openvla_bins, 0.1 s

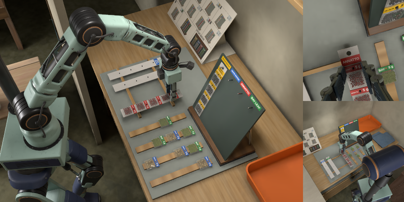R 84 -34 1528, 6 58 81, 34 75 -57, 36. Base. Camera 1303, -3 -60 -80

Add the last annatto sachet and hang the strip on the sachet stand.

127 127 108 132 137 121 57 128 128 128
